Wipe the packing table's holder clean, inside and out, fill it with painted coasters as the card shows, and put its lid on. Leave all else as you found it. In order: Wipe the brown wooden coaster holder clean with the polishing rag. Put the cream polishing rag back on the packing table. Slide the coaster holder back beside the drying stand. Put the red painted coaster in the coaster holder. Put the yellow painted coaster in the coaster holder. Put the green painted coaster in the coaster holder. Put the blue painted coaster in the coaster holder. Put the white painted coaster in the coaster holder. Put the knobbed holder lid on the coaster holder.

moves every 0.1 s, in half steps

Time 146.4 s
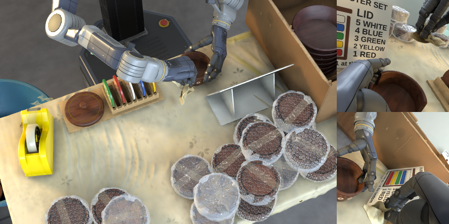C559 R505813461527596500584476549000t514543624i525552626m507552628r490544555l478542551e418790495 L514836495426557465459502591096t518503625i531374613m504386623r487389620l472403606e516844602

hold
Lt498478502m500513502r500505501
Lt499494501i500499500m500505501r500501500
Lt500501499m500499499r500499500l500499500
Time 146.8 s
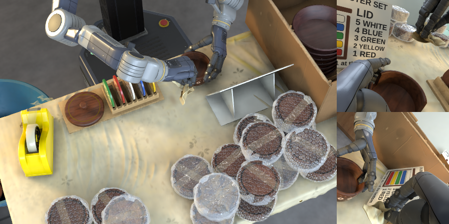C559 R505813461527596500584476549000t514543624i525552626m507552628r490544555l478542551e418790495 L514837495426557466459501591096t518504625i531373613m504385622r487389619l472403606e516844602

Lt500504499i500498498m500498499r500498499l500498499
Lt500503499i500496497m500497498r500497498l500497499
Lt500503498i500496496m500497497r500496497l500496498
Lt499511495i495497496m500492493r500490493l499482488
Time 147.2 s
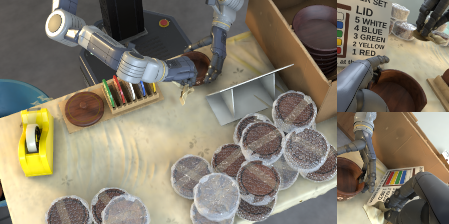C559 R505813461527596500584476549000t514543624i525552626m507552628r490544555l478542551e418790495 L513837495425557467459500591096t518508623i531370610m504381619r487384616l472399604e517844602

Lt501521489i493495493m500489490r501487490l497475480
Lt501524486i493496495m500493492
Lt497517488i495501499m500494494r501493494
R493502489494500499500 L498498500503500490500t497502499i497513510m500505504r500504504l501504504
